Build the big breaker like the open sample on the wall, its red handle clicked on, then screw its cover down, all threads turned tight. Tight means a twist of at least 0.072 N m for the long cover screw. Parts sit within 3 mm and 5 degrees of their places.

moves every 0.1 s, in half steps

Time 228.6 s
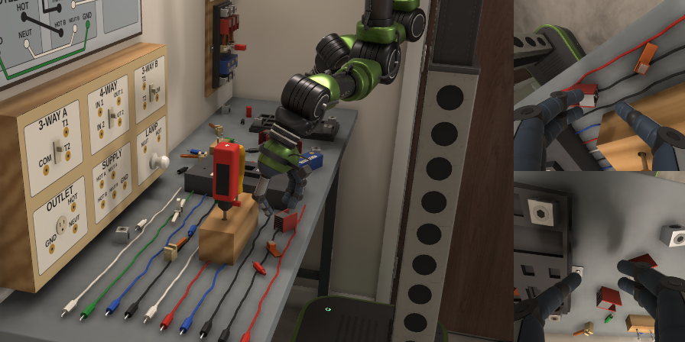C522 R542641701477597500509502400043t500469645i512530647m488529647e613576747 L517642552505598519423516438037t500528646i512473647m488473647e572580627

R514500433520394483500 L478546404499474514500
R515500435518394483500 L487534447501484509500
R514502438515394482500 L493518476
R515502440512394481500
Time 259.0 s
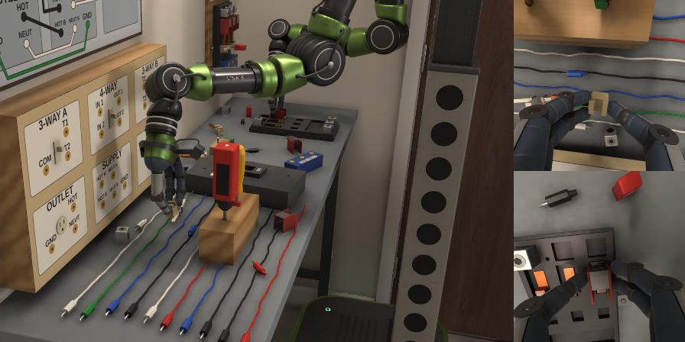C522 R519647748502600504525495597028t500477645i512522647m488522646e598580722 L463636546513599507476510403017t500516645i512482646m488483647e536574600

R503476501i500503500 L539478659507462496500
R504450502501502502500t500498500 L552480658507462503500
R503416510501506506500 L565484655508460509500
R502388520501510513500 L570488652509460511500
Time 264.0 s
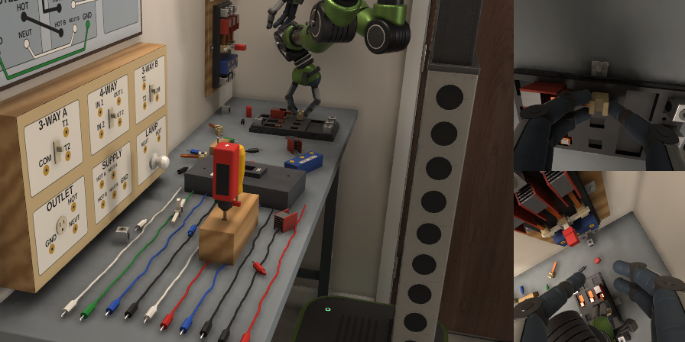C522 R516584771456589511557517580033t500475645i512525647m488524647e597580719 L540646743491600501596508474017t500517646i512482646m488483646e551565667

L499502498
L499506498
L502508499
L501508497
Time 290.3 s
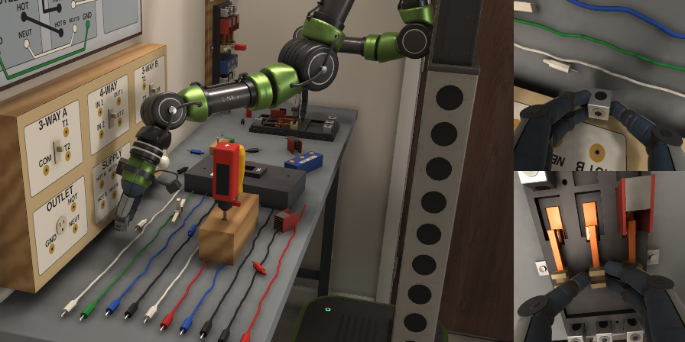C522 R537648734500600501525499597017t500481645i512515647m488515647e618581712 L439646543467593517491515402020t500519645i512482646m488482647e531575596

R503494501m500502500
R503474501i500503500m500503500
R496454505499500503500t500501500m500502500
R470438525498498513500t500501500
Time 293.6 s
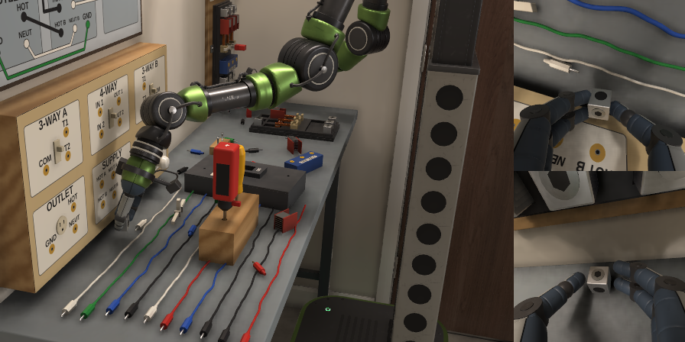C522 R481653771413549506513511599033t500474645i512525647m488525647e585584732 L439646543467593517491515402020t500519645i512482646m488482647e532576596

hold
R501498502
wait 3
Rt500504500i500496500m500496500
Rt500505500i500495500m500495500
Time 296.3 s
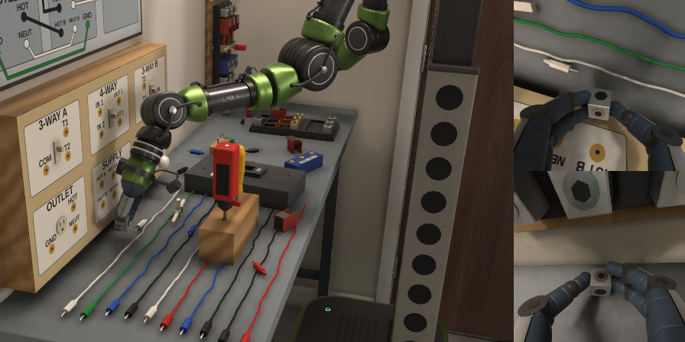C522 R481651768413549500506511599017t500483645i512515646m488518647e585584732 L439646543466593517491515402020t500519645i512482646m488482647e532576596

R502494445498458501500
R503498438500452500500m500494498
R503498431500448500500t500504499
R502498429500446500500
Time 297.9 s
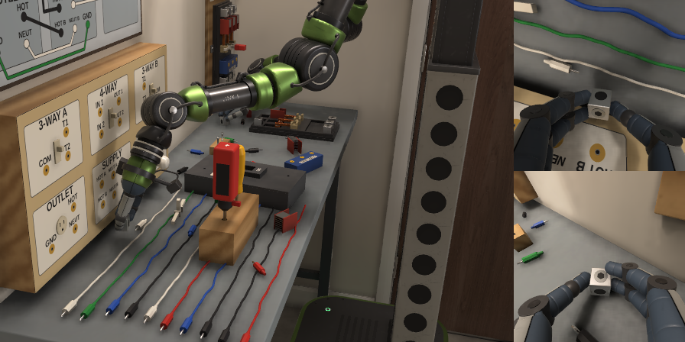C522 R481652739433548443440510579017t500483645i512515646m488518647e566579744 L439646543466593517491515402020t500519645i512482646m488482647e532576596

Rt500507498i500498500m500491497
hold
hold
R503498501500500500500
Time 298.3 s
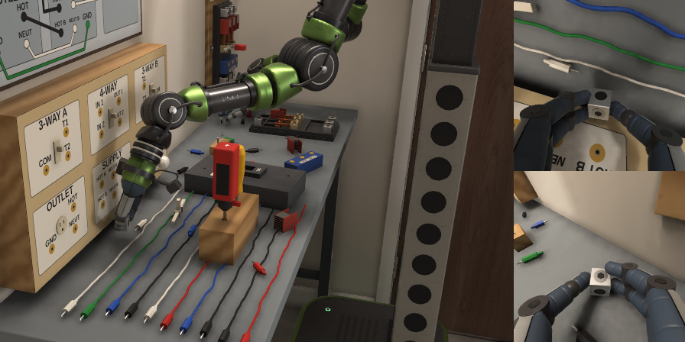C522 R481652739433548443440510579017t500483645i512515646m488518646e566579744 L439646543466593517491515402020t500519645i512482646m488482647e532576596

hold
hold
hold
R503502501t500504499i500499500m500495499 L511478514
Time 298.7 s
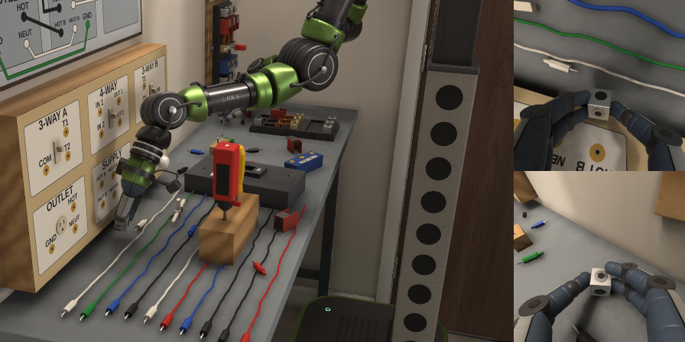C522 R481652739434549443440510579017t500483645i512515646m488518647e566579743 L439646543467593517491515402020t500519645i512482646m488482647e532576596

R503506501t500501500i500499500m500499500 L521460534500502500500
Rt500499500i500501500m500501500 L539448572501504502500
Rt500497500i500503500m500503500 L555448607501506502500
R502504499499500498500t500496500i500505501m500504500 L567456635501506502500
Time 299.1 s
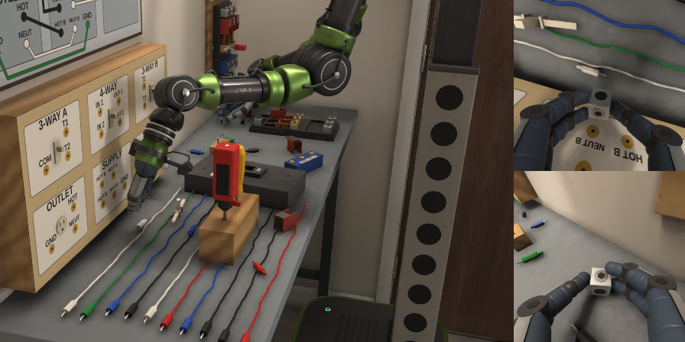C522 R481652740433548443440510579021t500481645i512516645m488520647e566579744 L445638554466592518489515402020t500519645i512482646m488482647e540580602

R505500501t500494500i500509501m500506500 L571462646501506502500
R521490511t500486500i500519501m500513500 L571468651501506502500
R539478519501502497500t500479500i500530499m500520499 L570472652501508502500
R557462513505504492500t500482500i500527499m500517500 L566478654
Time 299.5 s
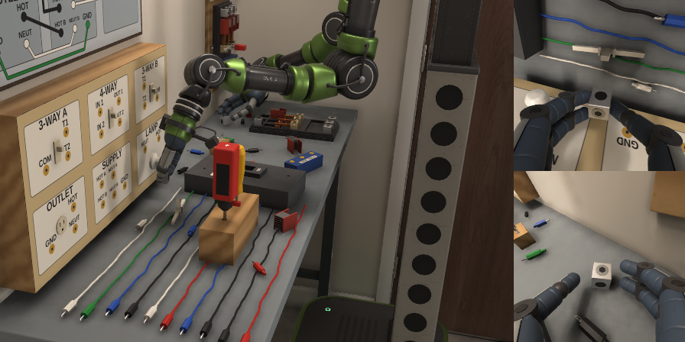C522 R484651742434549443440511579056t500464646i512538646m488535647e568580743 L456633579466592519485515402020t500519645i512482646m488482647e557584614

R571452495510510485500i500512500 L565482655503506501500
R585444470517514474500i500501500 L561486657503506501500
R596440454521520462500t500498500i500496501 L558490656503506501500
R608438440524524451500 L557494657503506501500
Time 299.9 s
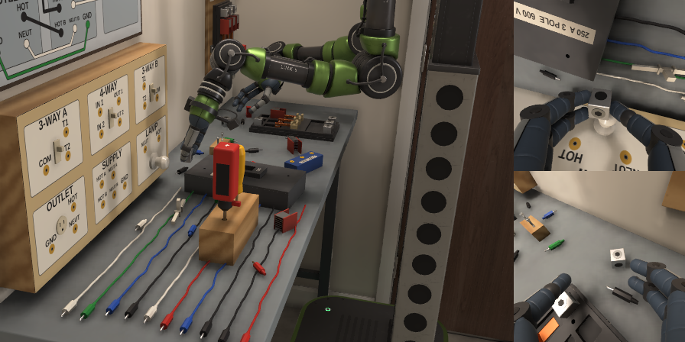C522 R498642738439564454449512585069t500457645i512544647m488542647e586584730 L466631605466592520483515403020t500519645i512482646m488482647e573585618

R621440433523528442500 L555498658503506501500
R630446429520532437500i500499500 L553500659500506500500
R634452432519534435500 L551500660500506500500
R638458434520536437500 L553502662500506500500
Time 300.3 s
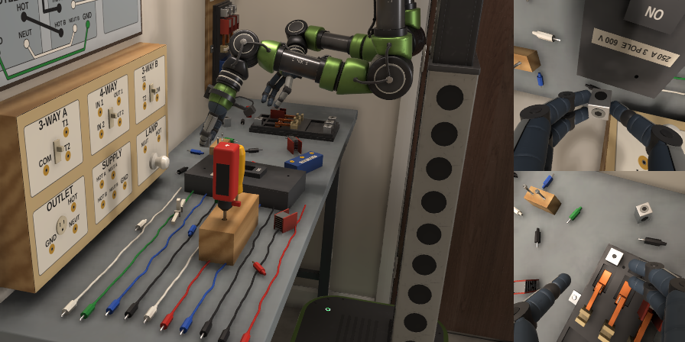C522 R519634727460588473470515594069t500457645i512543647m488542647e608583715 L475631631466592520480514403020t500519645i512482646m488482647e580584614

R638462439520538439500 L553502662
R642466441518542448500 L551502663502506499500
R643468447516546456500 L551502663
R649472453512548462500 L551504663502506499500
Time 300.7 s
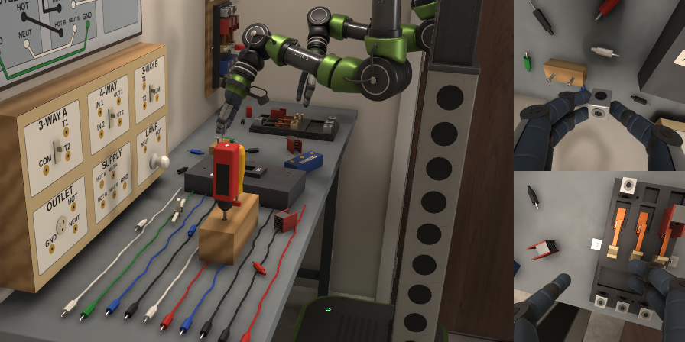C522 R543629717484598490498509600069t500457645i512543647m488542647e629576709 L483631657467592521477514404020t500519645i512482646m488482647e576584611

R650476459510548471500 L551504663
R651484464509548476500 L551506663502506499500
R644494468507548480500 L549504664
R616510475507538484500 L549506664500506500500
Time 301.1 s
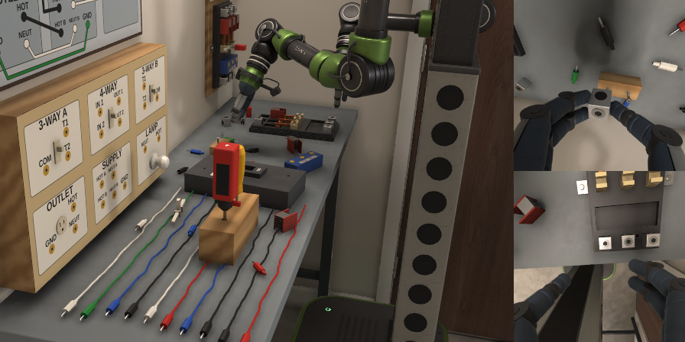C522 R568627712496600498526503596069t500457645i512543647m488542647e654560707 L492632683467592522475514404020t500519645i512482646m488482647e566585617

R583524483506528490500 L549506664
R546524491 L549506664499504498500
L549508664499504498500
R504506500500502500500 L548508662499504498500
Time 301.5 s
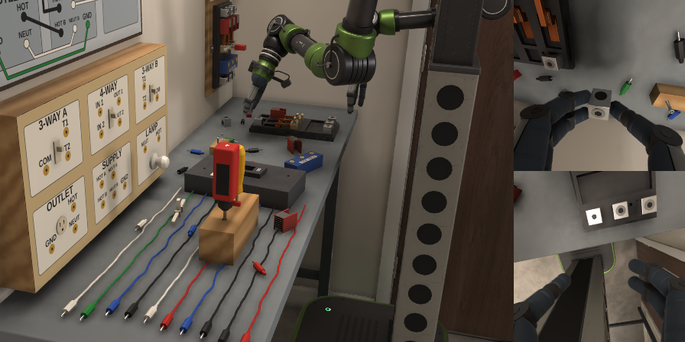C522 R576630710499600500535500594069t500457645i512543647m488542647e664551711 L500633710467592522473513405020t500519645i512482646m488482647e558583634

L549510660499504498500
L549510657498504497500
L551514656
L548528646498504497500
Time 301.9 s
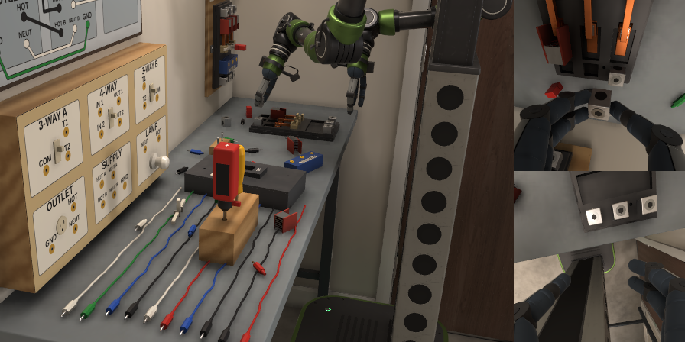C522 R576630710499600500535500594069t500457645i512543647m488542647e664551711 L508636737469593521472512405020t500519645i512482646m488482647e554576656

L541544627
L528560581
L515566537
L507552508
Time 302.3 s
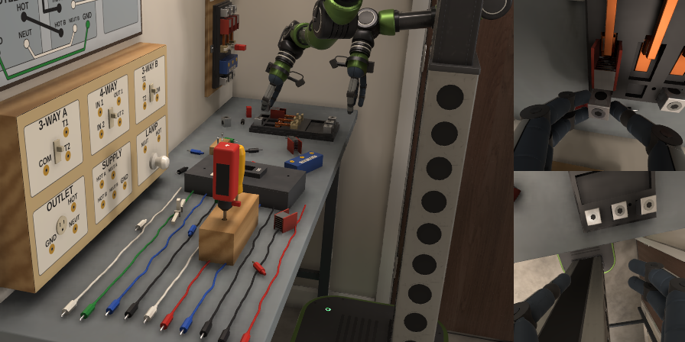C522 R576630711499600500535500594069t500457645i512543647m488542647e664551711 L512645751469593520471511405020t500519645i512482646m488482647e553564675

hold
hold
hold
hold
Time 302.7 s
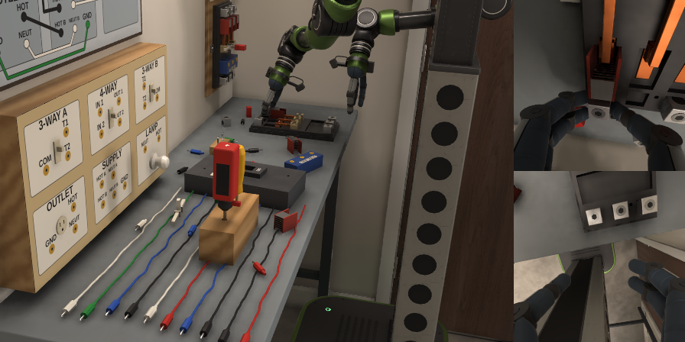C522 R576630710499600500535500594069t500457645i512543647m488542647e664551711 L512647750470593521471511405020t500519645i512482646m488482647e552562677

hold
hold
R500500496 L498500497
R499498494
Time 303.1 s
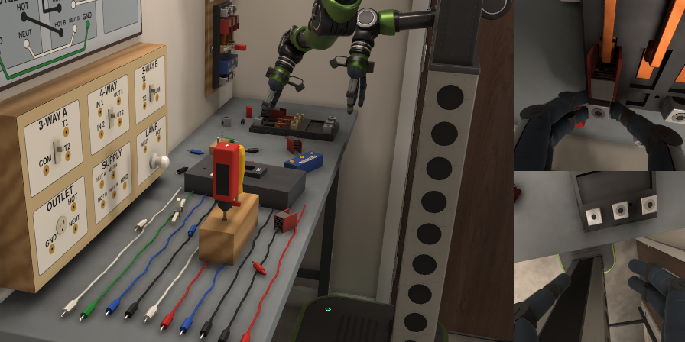C522 R576630710500600500535500594069t500457645i512543647m488542647e664551711 L512647750470593521471511405020t500519645i512482646m488482647e552562677

hold
hold
hold
hold
L500498496501498497500
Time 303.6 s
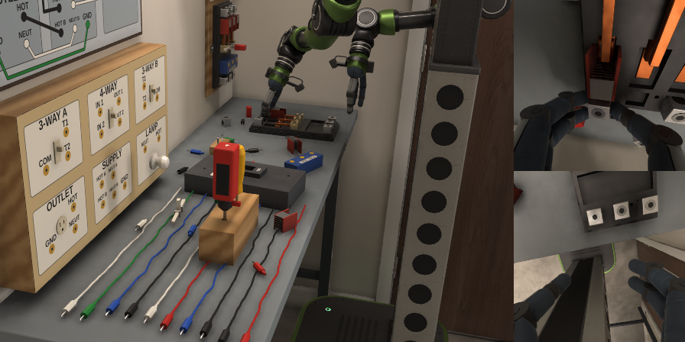C522 R576630710499600500535500594069t500457645i512543647m488542647e664551714 L512648750470593521471511405020t500519645i512482646m488482647e552562677

L500498496502496496500
L498500497503496493500
L499506498
R501500497 L501510497
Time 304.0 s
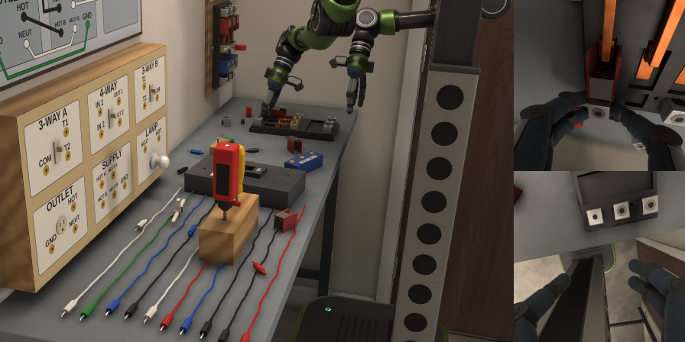C522 R576630710499600500535500594069t500457645i512543647m488542647e664551714 L512648750472594521473513405020t500519645i512482646m488482647e552562677

L501512497
L501508497
hold
L501498497
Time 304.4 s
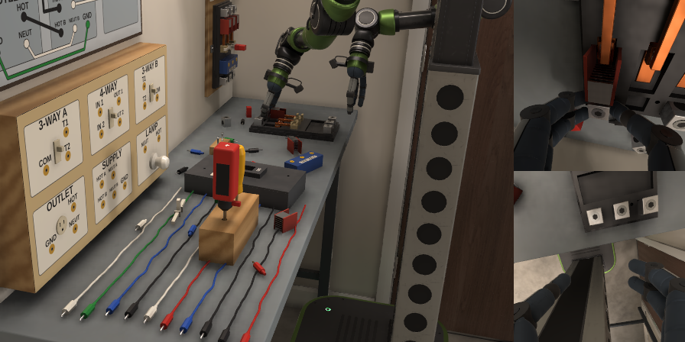C522 R576630710499600500535500594069t500457645i512543647m488542647e664551714 L512649750472594521473513405020t500519645i512482646m488482647e551562677

hold
hold
hold
hold
hold
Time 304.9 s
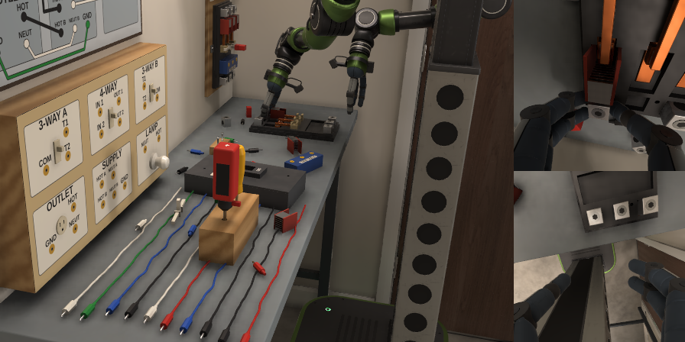C522 R576630710499600500535500594069t500457645i512543647m488542647e664551714 L512649750472594521473514405020t500519645i512482646m488482647e551562677

L501500497t500495499i500505499m500505499
Lt500499500i500502500m500501500
L501502497t500501500i500499500m500499500
Lt500502500i500498500m500498500
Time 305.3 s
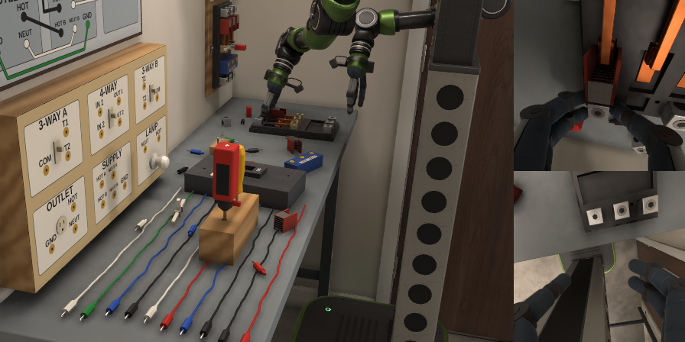C522 R576630710499600500535500594069t500457645i512543647m488542647e664551714 L512649750472594521473514405022t500520645i512481647m488481647e551562677

L501500497t500504500i500497500m500497500
L501496497t500506500i500495499m500495499
L501478497t500512501i500492500m500491500
L498456497t500512501m500492500
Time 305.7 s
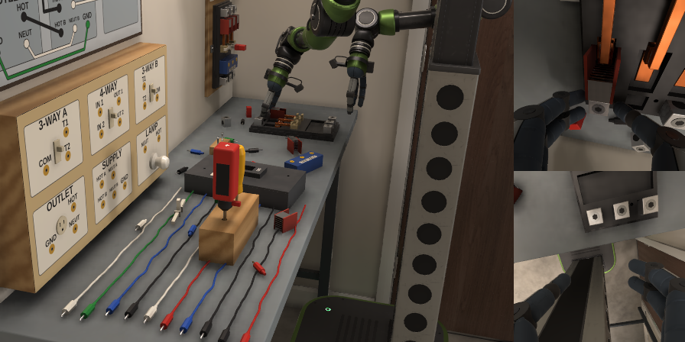C522 R576630710499600500535500594069t500457645i512543647m488542647e664551714 L512648750472594521473513405036t500528645i512475646m488475647e552562677

L485430495497510499500t500506500i500495500
L468418486493522500500t500501500
L439432476487542498500t500498500
L417460466482560497500
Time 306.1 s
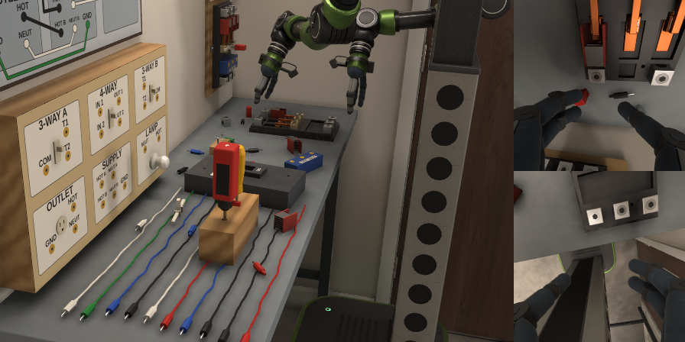C522 R576630710499600500535500594069t500457645i512543647m488542647e664551714 L506636748476595521459510409042t500531645i512472646m488471647e551566671

L401490459481574495500
L393508457481580495500
L389524455483584494500
L393536457485580495500
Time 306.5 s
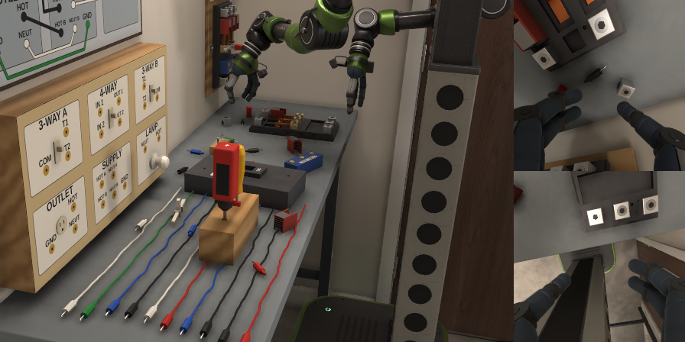C522 R576630710499600500535500594069t500457645i512543647m488542647e664551713 L489638741489598518424504435042t500530646i512471646m488471647e545569665

L418546465491562496500
L449552477495540499500
L478540487
L492522495500508500500
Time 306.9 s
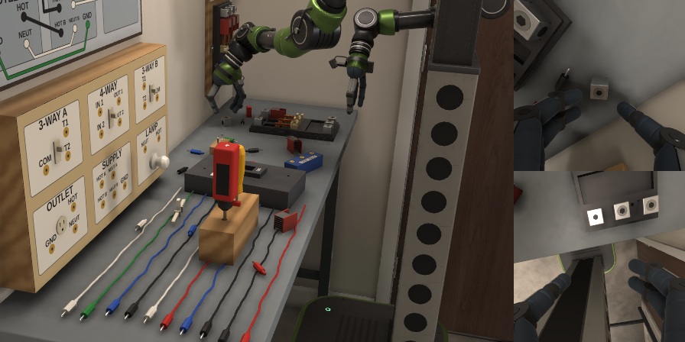C522 R575630710500600500535500594069t500457645i512543647m488542647e664551713 L480645738495598517411503455042t500530646i512471646m488471647e540569663

hold
hold
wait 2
L504502495500498500500t500499500m500501500
L508508493500494500500t500495499i500503500m500504499
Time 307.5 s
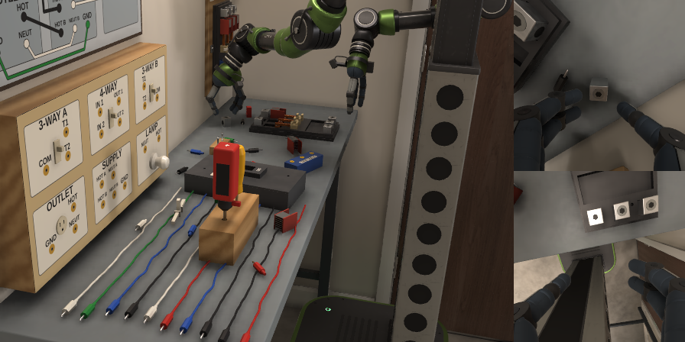C522 R575630710500600500535500594069t500457645i512543647m488542647e664551713 L480646738495598517411503455041t500530646i512472646m488471647e540569663

L508518493t500497500m500504500
L508526493501494502500i500502500m500502500
L505528497t500495499i500504499m500504499
L503526498t500499500i500501500m500501500
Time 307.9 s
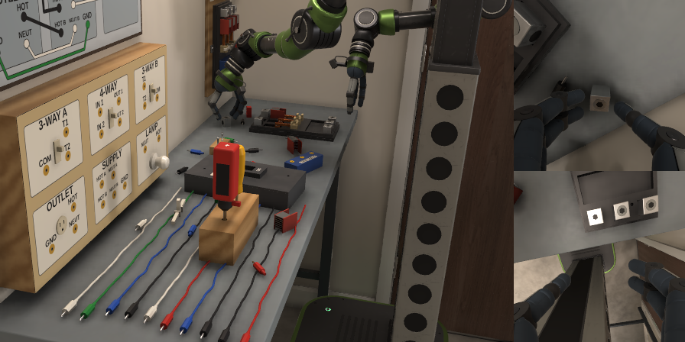C522 R576630710499600500535500594069t500457645i512543647m488542647e664551713 L481650737494598517412503452033t500525645i512475646m488475646e540568664

L501516497t500496499i500503499m500504499
L501508497t500500501i500500501m500500501
Lt500496500i500502500m500503500
Lt500501501i500500501m500499501
hold
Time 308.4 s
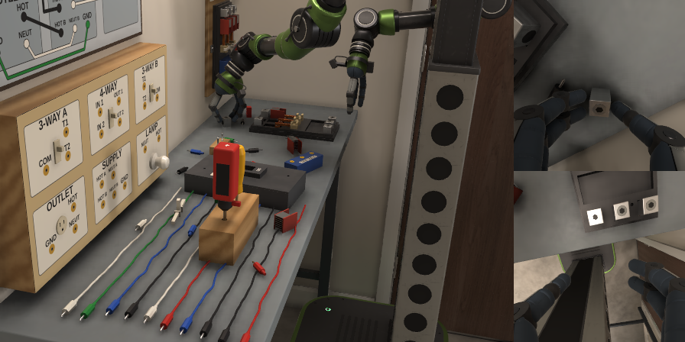C522 R576630710500600500535500594069t500457645i512543647m488542647e664551713 L481652737494598517412503452031t500524646i512476647m488476647e540568665

Lm500499500
Lt500495500i500505500m500506500
Lm500506500
Lt500494500i500505500
Lt500495500i500505500m500506500
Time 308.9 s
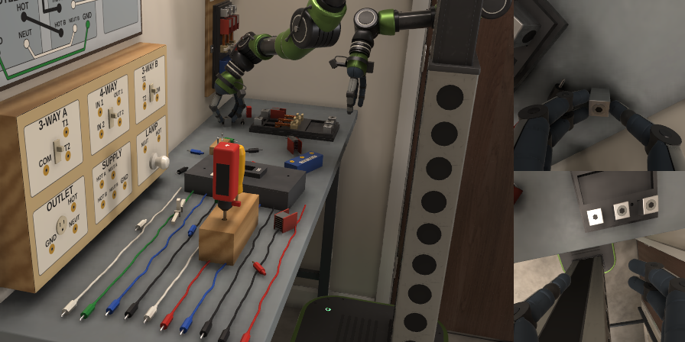C522 R576630710500600500535500594069t500457645i512543647m488542647e664551713 L481652737494598517412503452022t500519646i512480647m488481647e540568665

Lt500500499i500502500m500501500
Lt500496499i500503499m500503499
Lt500493497i500505498m500506498
Lt500490496i500506497m500507497
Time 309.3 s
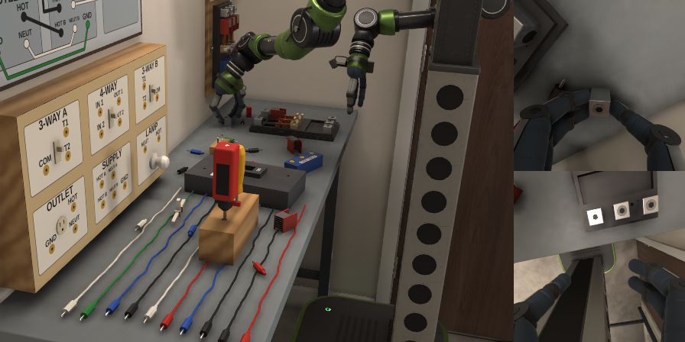C522 R576630710500600500535500594069t500457645i512543647m488542647e664551713 L481652737494598517412503452020t500519645i512481647m488482647e540568665

Li500506498
Lt500491497i500507498m500508497
hold
hold
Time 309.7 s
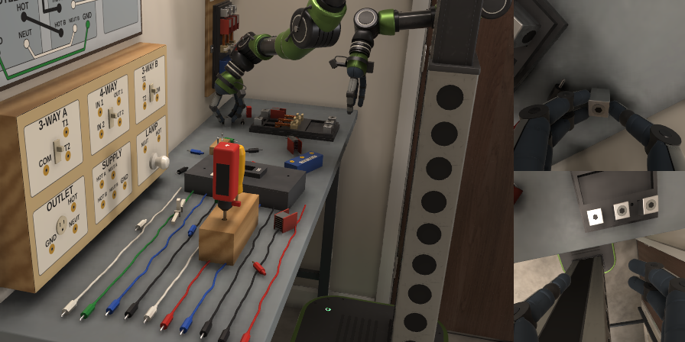C522 R576630710500600500535500594069t500457645i512543647m488542647e664551713 L481652737494598517412503452019t500518645i512481646m488482647e540568665

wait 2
L501494497
L501484497
L501470497
L501456497
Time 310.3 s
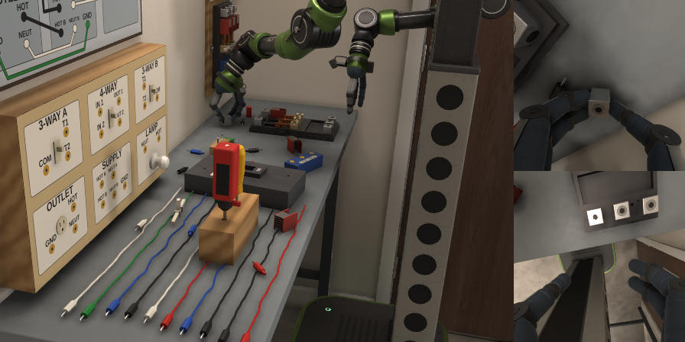C522 R575630710500600500535500594069t500457645i512543647m488542647e664551713 L481650737494598517412503452019t500518645i512481646m488482647e540568664

L501456497
L502468499
hold
hold
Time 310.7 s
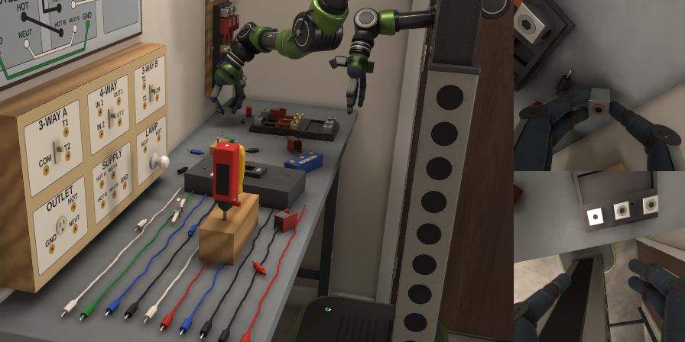C522 R576630710500600500535500594069t500457645i512543647m488542647e664551713 L481644737494598517412503452019t500518645i512481646m488482647e541570662

hold
L508472498499506498500
L521448499499516498500
L560444504499546498500
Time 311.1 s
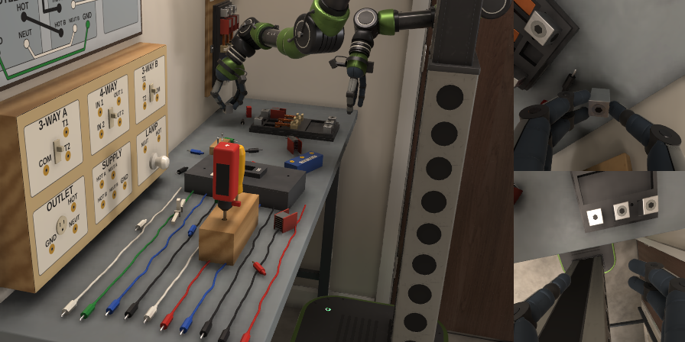C522 R575630710500600500535500594069t500457645i512543647m488542647e664551713 L483640737495598517410503457019t500518645i512481646m488482647e542570661

L600462508499576498500
L629492509499600498500
L634516511502604499500
L605544507502582499500
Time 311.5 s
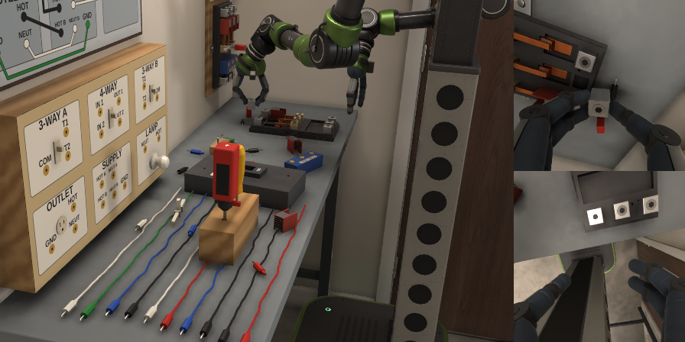C522 R576630710499600500535500594069t500457645i512543647m488542647e664551713 L503639739505599516400504508019t500518645i512481646m488482647e551577651

L568560504502554499500
L531550500
L512530500
L502510499502502499500
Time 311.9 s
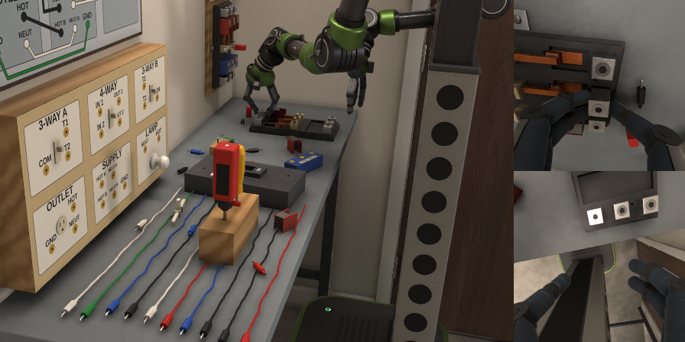C522 R576630710499600500535500594069t500457645i512543647m488542647e664551713 L509646740508598515403504524019t500518645i512481646m488482647e554579647

hold
hold
L501498497
hold
hold
